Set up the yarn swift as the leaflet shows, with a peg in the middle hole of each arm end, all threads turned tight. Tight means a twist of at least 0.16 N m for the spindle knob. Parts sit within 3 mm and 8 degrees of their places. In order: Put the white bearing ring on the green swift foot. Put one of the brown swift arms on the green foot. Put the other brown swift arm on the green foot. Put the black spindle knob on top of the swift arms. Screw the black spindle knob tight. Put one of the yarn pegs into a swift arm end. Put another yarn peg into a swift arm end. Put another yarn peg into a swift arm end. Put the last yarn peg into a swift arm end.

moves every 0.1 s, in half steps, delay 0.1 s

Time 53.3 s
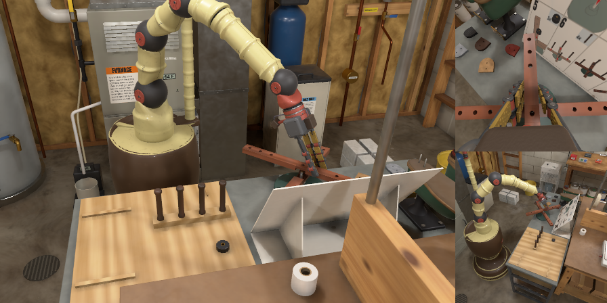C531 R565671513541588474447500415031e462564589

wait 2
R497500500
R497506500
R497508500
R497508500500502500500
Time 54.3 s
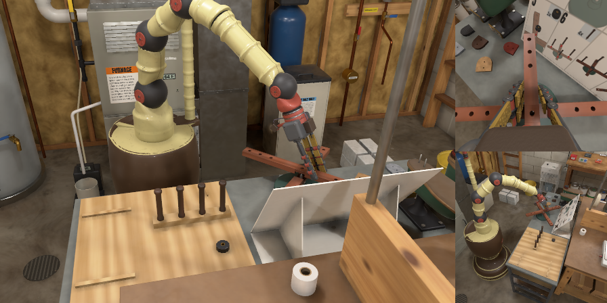C531 R565674513541588474446500416031e463565588

R497508500
R497506500
R496506501
R496506501
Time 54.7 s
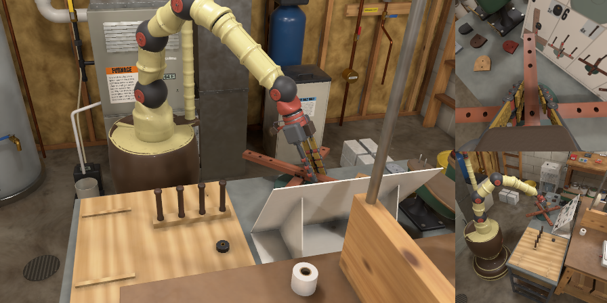C531 R565677513541588474446500416031e463566588

R496506501
R497506500
R497506500
R497508500
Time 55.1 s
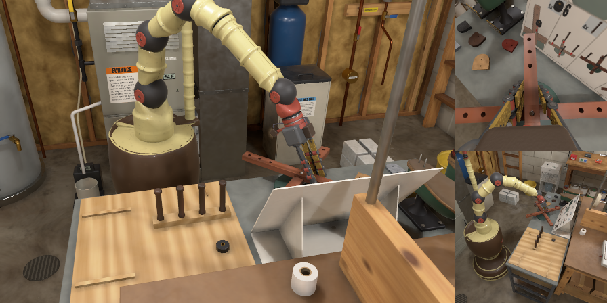C531 R565679513540588474446500416031e464566587

R497506500
R497502500
R496500501
hold
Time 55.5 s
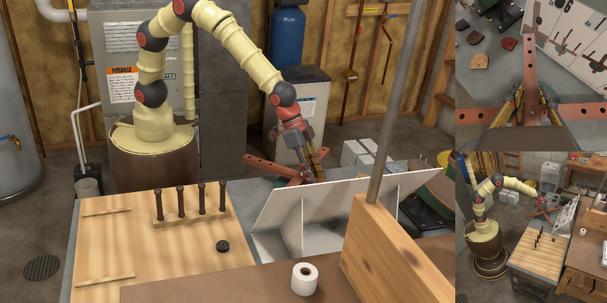C531 R565681513540588474446500416031e465567587

hold
R497498500500500500517
hold
hold
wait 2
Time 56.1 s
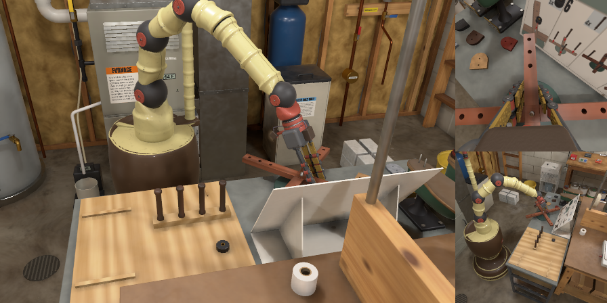C531 R565681513540588474446500416033e465567587

hold
hold
hold
hold
hold
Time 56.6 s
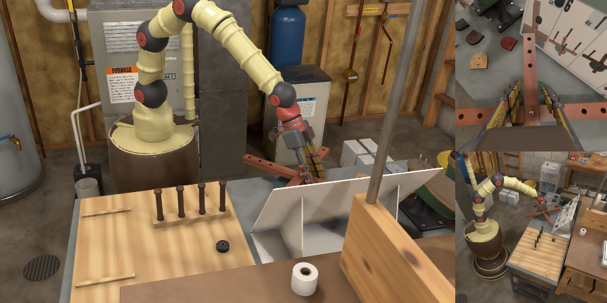C531 R565681513540588474446500416049e465567586

R497476503
R496456501500500500504
R493438496
R483438489
R460450469497506500500
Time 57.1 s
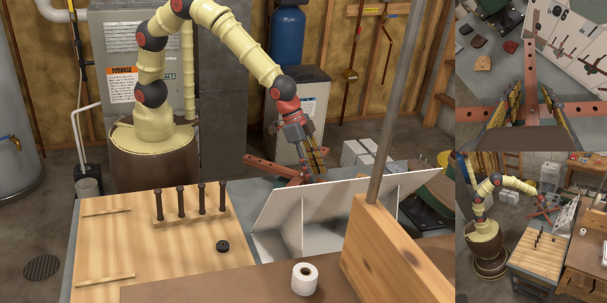C531 R565674513540588474446500416049e462565588

R432466449494510500500
R405482428493514501500
R389488418492518503500
R381494416496520504500
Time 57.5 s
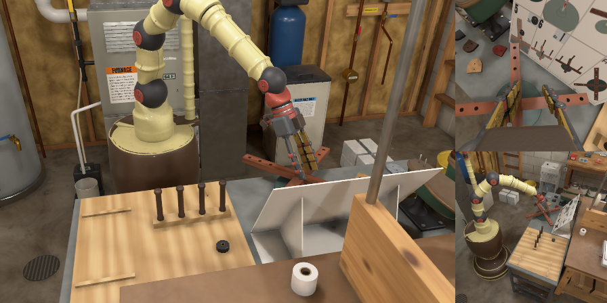C531 R553667504539587469441497419053e455562589

R379496417501522507500
R379500417510522510500
R382502417517522514500
R384506413524522518500
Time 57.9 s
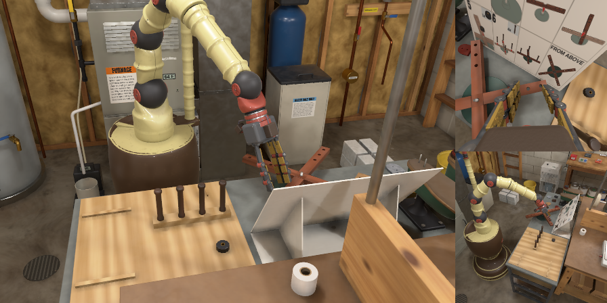C531 R529667487531588465430496428053e449561585

R389508407528520523500
R402516403533518524500
R415522401534516522500
R429536407533514521500
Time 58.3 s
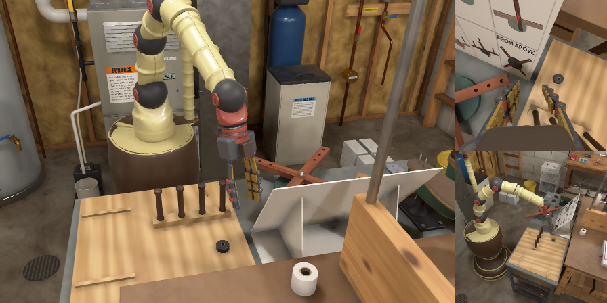C531 R507669469515597480422499438053e449566569

R445546417527512518500
R463548444517508514500
R481540470509504508500
R493522493
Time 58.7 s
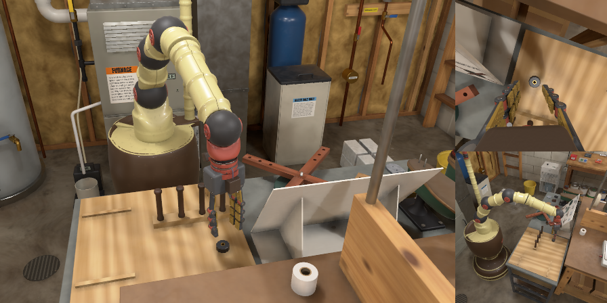C531 R495678452502600499417501444053e453582546

R499508501
hold
hold
hold
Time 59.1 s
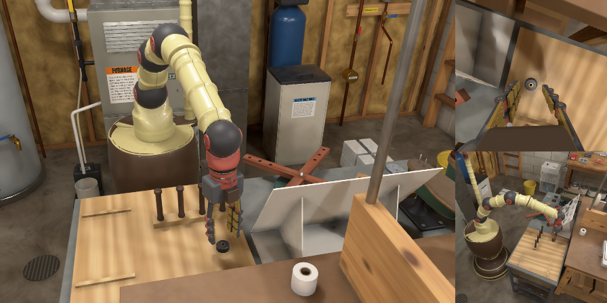C531 R495681451500600500417500444053e454585544

hold
hold
R501496504
hold
hold
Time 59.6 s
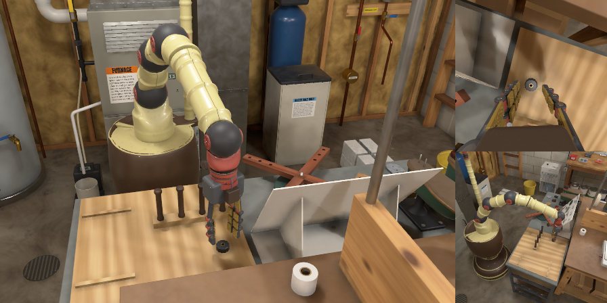C531 R495681450500600500417500444053e454585544

R499498501
hold
hold
R499496501
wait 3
R499512501
R497530500
R496540501
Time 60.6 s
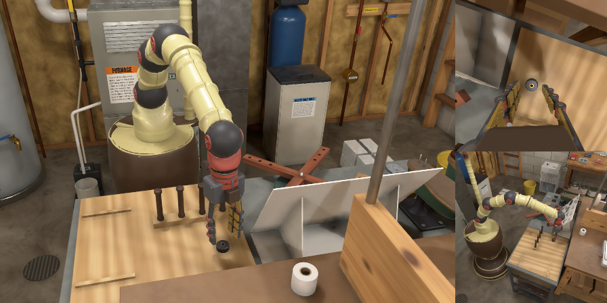C531 R495682450500600500417500444053e454585544

R496536501
R497520503
hold
hold
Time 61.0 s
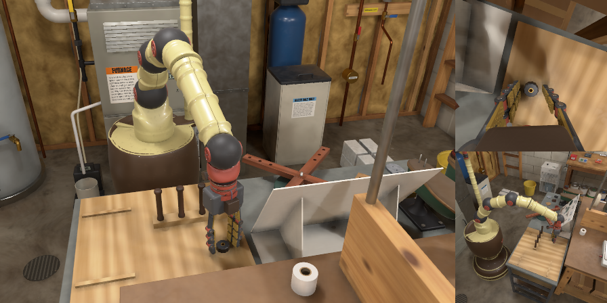C531 R495689450500600500417500444053e455587542

R499496501500502500476
hold
R499496501500500500500
hold
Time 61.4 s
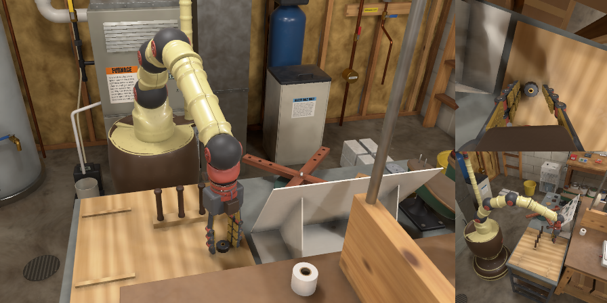C531 R495689450500600500416500445053e455588542

hold
hold
hold
hold
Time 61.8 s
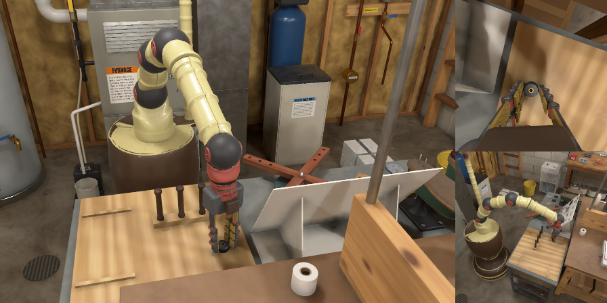C531 R495689450500600500417500445034e455587542

R499498501500500500491
hold
hold
hold
hold
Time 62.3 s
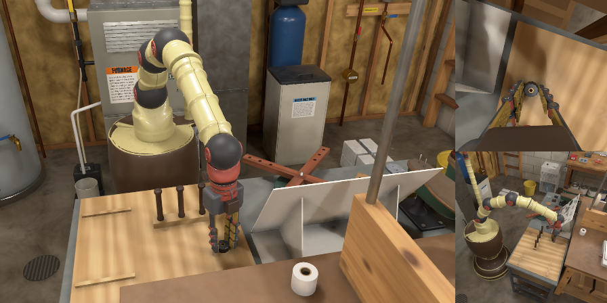C531 R495689450500600500417500445034e455587542

hold
R500480503
R503462508499494499500
R514442525489472494500
R526438548480448489500
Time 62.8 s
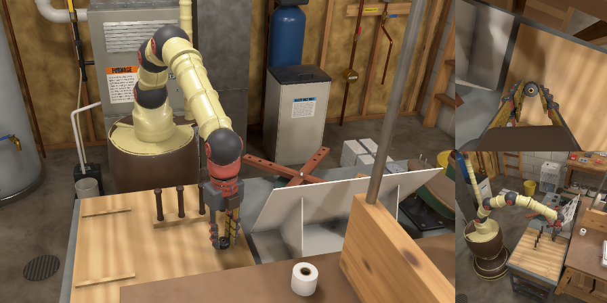C531 R495685451501600499418500442034e454586543

R541438569472426489500
R548446579467414490500
R555458580465408496500
R555466575465408502500
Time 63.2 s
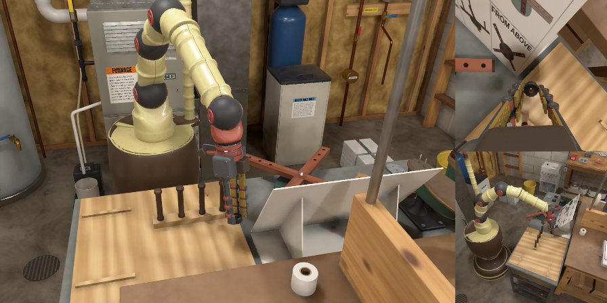C531 R504674465513598482459488410034e451571562

R558472572465408507500
R560474570466408511500
R561476569469408517500
R561476566470408524500
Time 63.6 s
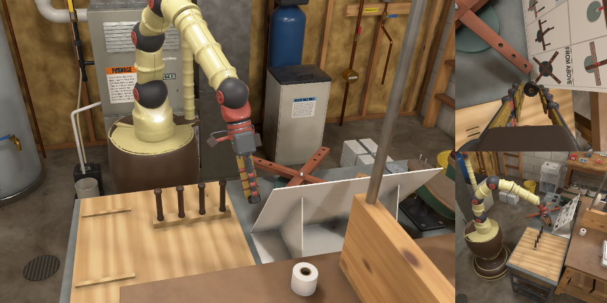C531 R517669479523592469522464409034e448562579

R562480565476408530500
R562482565482408533500
R564482566487408535500
R564482566494408537500
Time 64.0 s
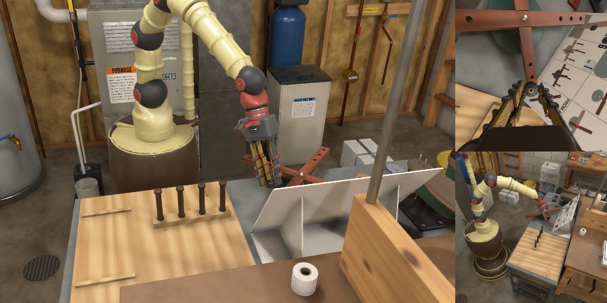C531 R530666493523592469578464449034e450560586

R565482568500408537500
R567486569506408537500
R568490573511408534500
R567498575517412531500
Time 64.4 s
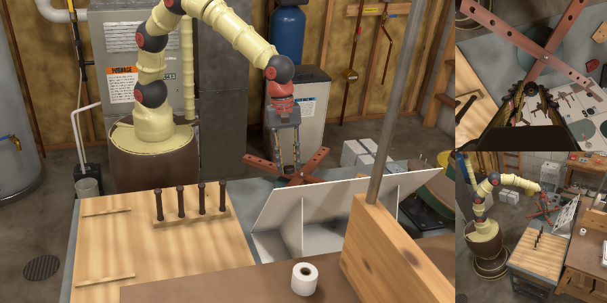C531 R544663507513597482599488510034e458562586

R557514565520422525500
R543532551517436520500
R523538531514458511500
R510534516509478506500
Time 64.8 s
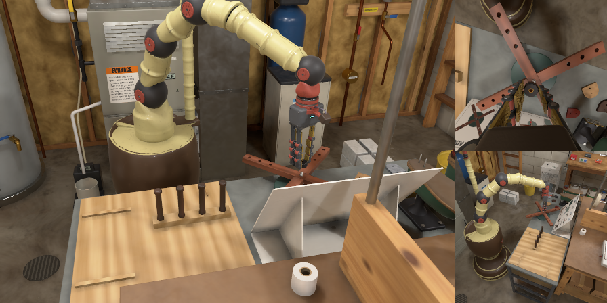C531 R555667519501600497582501557034e472568582

R499518504
hold
hold
hold
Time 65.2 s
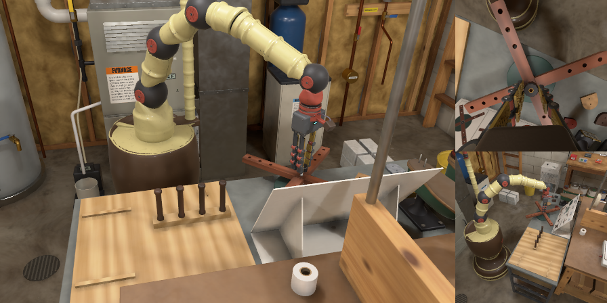C531 R556671520500600500579500562034e475571580

hold
hold
R497496500
R496496499
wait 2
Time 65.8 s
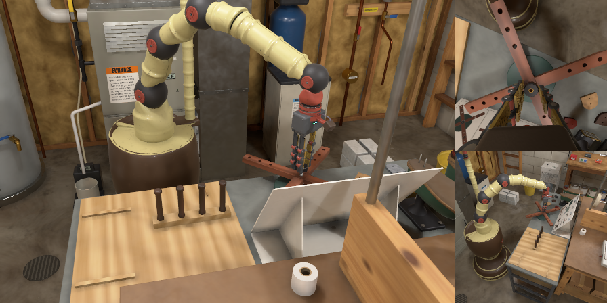C531 R556671520500600500579500561034e475571580

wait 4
R499498501
R499502501
R497506500
R497506500
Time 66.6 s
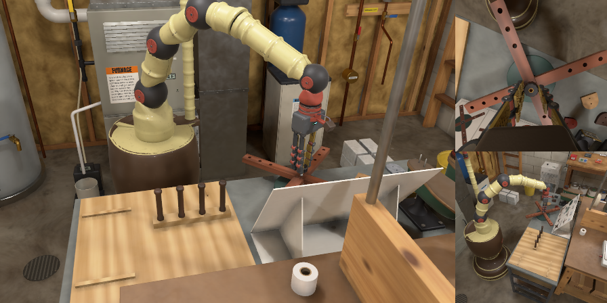C531 R556672519500600500579500561034e475571580

R497506500
R497504500
R496504501
R496506501
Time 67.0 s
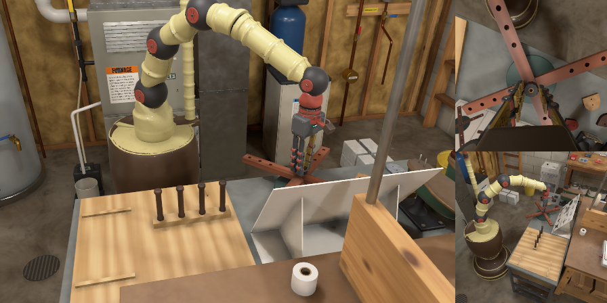C531 R556673519500600500579500561034e475572579

R497508500
R497504500
R497496500
hold
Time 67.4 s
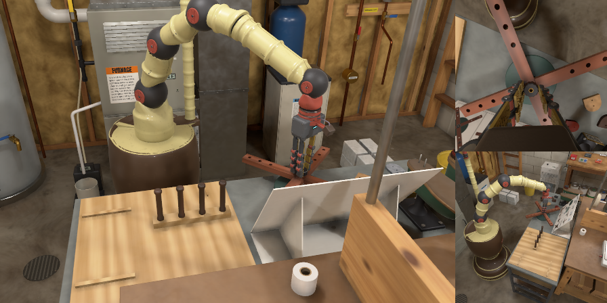C531 R556675519500600500579500561034e476572579

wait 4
R496496499500508500500
R497498497500548500500
R497498497500594500500
R497498497499620499500
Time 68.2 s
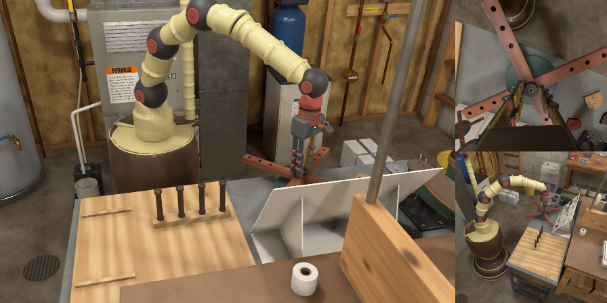C531 R556675519500600500586500551034e476572579

R497498497499628499500
R497498497500628500500
R496498499500628500500
R496498499500628500500
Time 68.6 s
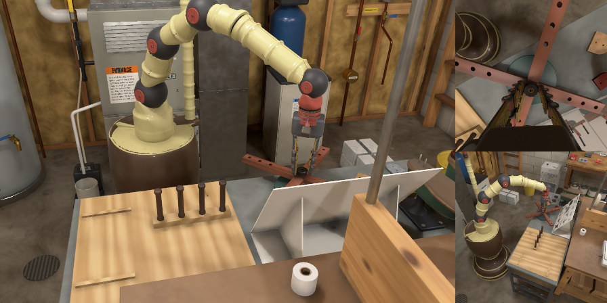C531 R556675519500600500595500468034e476572579

R496498499500628500500
R496498499499628501500
R496498499499628501500
R496498499500628500500
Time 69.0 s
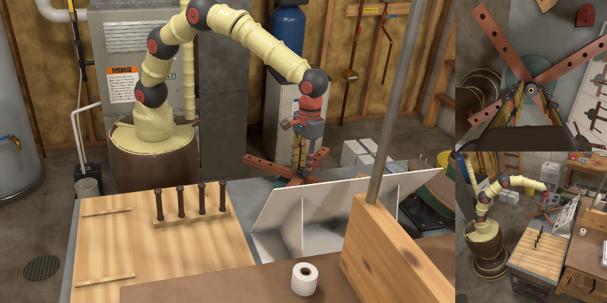C531 R556675519500600500535500406034e476572579

R496498499499628499500
R496498499499626499500
R496498499500626500500
R496498499500628500500
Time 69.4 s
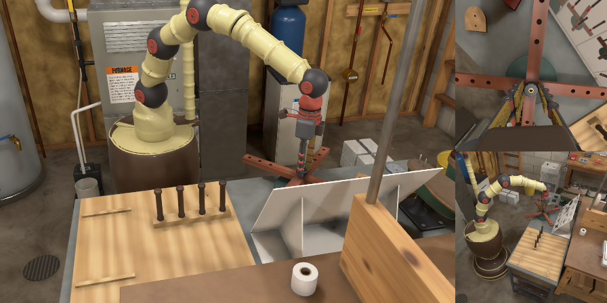C531 R556675519500600500450500414034e476572579

R496498499500628500500
R496498499500628500500
R497498500499628501500
R497498500499628501500
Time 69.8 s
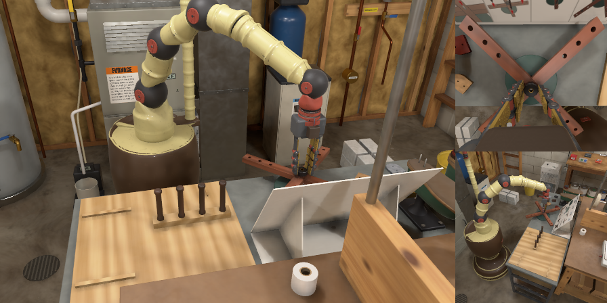C531 R556675519500600500401500485034e476572579

R497498500499628499500
R497498500499628499500
R497498500500626500500
R497498500500626500500
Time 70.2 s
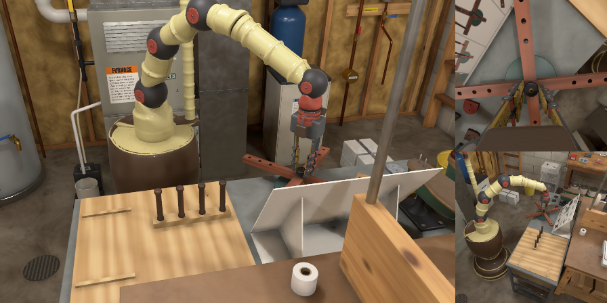C531 R556675519500600500427500568034e476572579

R497498500500626500510
R497498500500626500509
R499498499499618501500
R499498499499578501500
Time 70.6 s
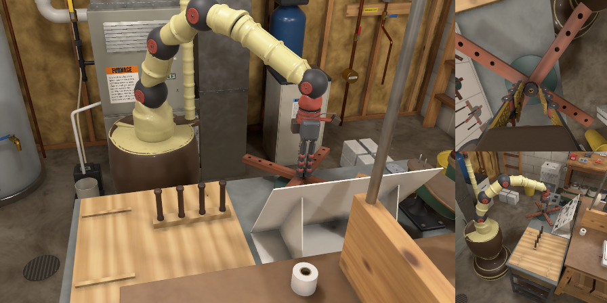C531 R556675519500600500506500600034e476572579

hold
hold
R496496501499500499500
R496496501
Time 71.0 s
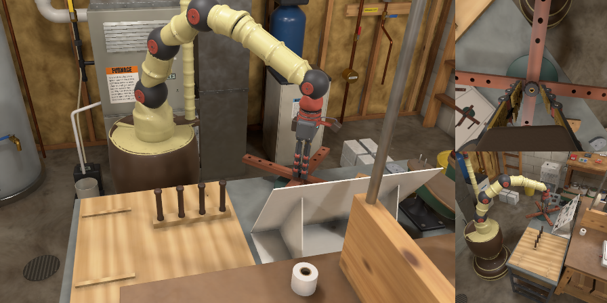C531 R556675519499600500540500592043e476572579

hold
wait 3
R497496503
R496496504
hold
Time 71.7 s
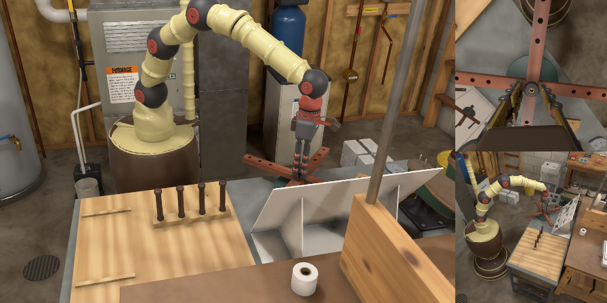C531 R556675519500600499540501592043e476572579

hold
hold
R497496500500450500500
R497496500501400501500
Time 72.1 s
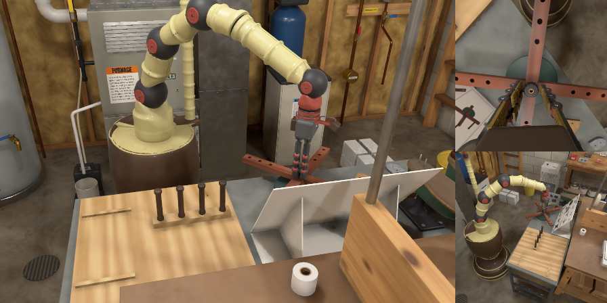C531 R556675519500600499538501593043e476572579

R497496500501374501500
R499496501500374500500
R499496501501374499500
R496496501500372500500
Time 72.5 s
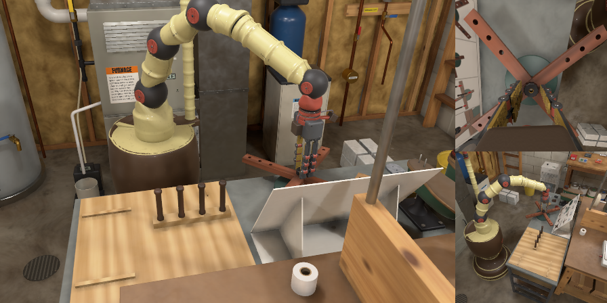C531 R556675519500600499454501589043e476572579

R497496500500372500500
R497496500500374500500
R497496500500374500500
R496496501500374500500
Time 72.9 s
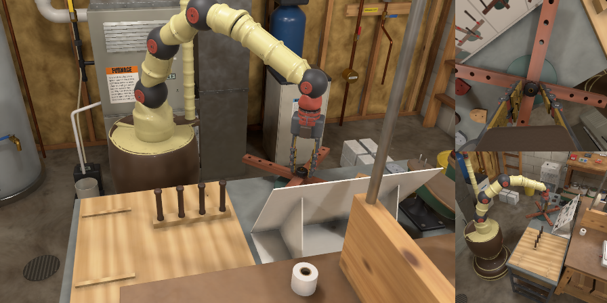C531 R556675519500600499402500520043e476572579

R496496501500372500500
R497496500501372501500
R497496500500374500500
R499498501500374500500
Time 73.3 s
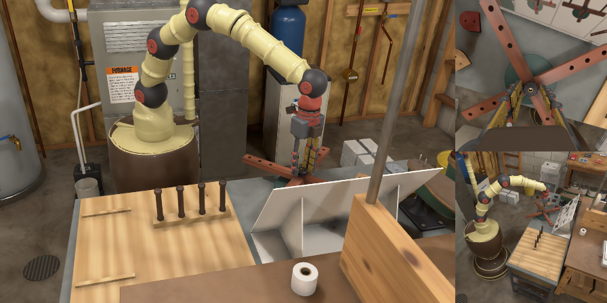C531 R556675519500600500424500435043e476572579

R499496501500372500500
R499496501499372501500
R497496500500374500500
R496498501500374500500
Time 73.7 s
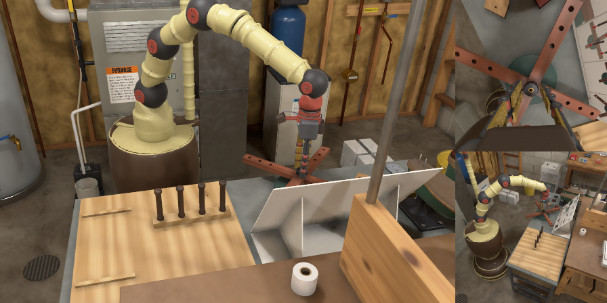C531 R556675519500600500503500400043e476572579

R497496500500374500500
R499496501500372500500
R499496501500372500500
R497498500500372500500
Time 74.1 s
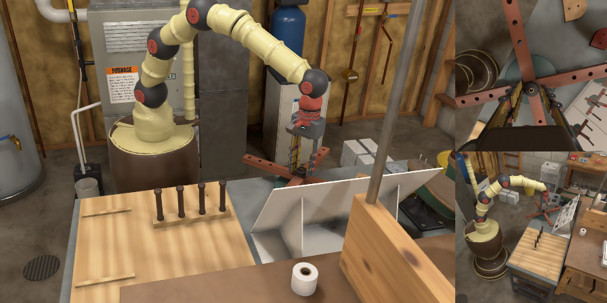C531 R556675519500600500580500440043e476572579

R497496500500374500500
R496496501500374500485
R496496501500374500500
R497496500500390500500
